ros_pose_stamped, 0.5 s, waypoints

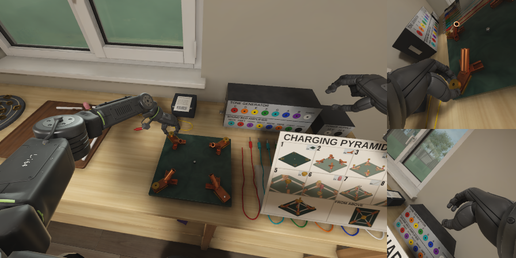R 511 -290 371, 58 27 -76, 70 32 64, 28, tips 13 19 105, 20 59 105, 5 60 105, -8 34 55, -18 33 50. L 615 180 42, 0 2 -100, -31 95 2, 18, tips 14 -23 104, 20 -54 105, 6 -53 105, -9 -35 47, -18 -35 43. Base. Head 8 48. Camera 131 9 630, 66 9 -74, 14 -99 0
right_pose: {position: {x: 0.5110, y: -0.2903, z: 0.3710}, orientation: {x: 0.507, y: 0.791, z: 0.290, w: 0.183}}
right_gripper: {position: 0.0282}
right_thumb: {thumb_x: 0.0129, thumb_y: 0.0189, thumb_z: 0.1048}
right_index: {index_x: 0.0198, index_y: 0.0594, index_z: 0.1053}
right_middle: {middle_x: 0.0051, middle_y: 0.0600, middle_z: 0.1053}
right_ring: {ring_x: -0.0082, ring_y: 0.0340, ring_z: 0.0555}
right_little: {little_x: -0.0181, little_y: 0.0328, little_z: 0.0497}
left_pose: {position: {x: 0.6148, y: 0.1796, z: 0.0416}, orientation: {x: 0.156, y: -0.988, z: -0.009, w: 0.000}}
left_gripper: {position: 0.0177}
left_thumb: {thumb_x: 0.0135, thumb_y: -0.0228, thumb_z: 0.1036}
left_index: {index_x: 0.0204, index_y: -0.0537, index_z: 0.1054}
left_middle: {middle_x: 0.0058, middle_y: -0.0526, middle_z: 0.1050}
left_ring: {ring_x: -0.0088, ring_y: -0.0353, ring_z: 0.0472}
left_little: {little_x: -0.0183, little_y: -0.0352, little_z: 0.0430}
base: {forward: 0.0000, left: 0.0000, turn_left: 0.000}
head: {pan: 0.139, tilt: 0.837}

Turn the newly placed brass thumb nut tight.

right_pose: {position: {x: 0.5112, y: -0.2897, z: 0.3710}, orientation: {x: 0.506, y: 0.791, z: 0.289, w: 0.184}}
right_thumb: {thumb_x: 0.0130, thumb_y: 0.0190, thumb_z: 0.1049}
right_index: {index_x: 0.0197, index_y: 0.0589, index_z: 0.1052}
right_ring: {ring_x: -0.0083, ring_y: 0.0340, ring_z: 0.0549}
right_little: {little_x: -0.0180, little_y: 0.0329, little_z: 0.0497}
left_pose: {position: {x: 0.6138, y: 0.1805, z: 0.0419}, orientation: {x: 0.086, y: -0.996, z: -0.001, w: 0.000}}
left_gripper: {position: 0.0026}
left_thumb: {thumb_x: 0.0120, thumb_y: -0.0408, thumb_z: 0.0976}
left_index: {index_x: 0.0174, index_y: -0.0386, index_z: 0.1004}
left_middle: {middle_x: 0.0047, middle_y: -0.0417, middle_z: 0.1001}
left_ring: {ring_x: -0.0090, ring_y: -0.0353, ring_z: 0.0471}
left_little: {little_x: -0.0180, little_y: -0.0351, little_z: 0.0430}
head: {pan: 0.142, tilt: 0.837}
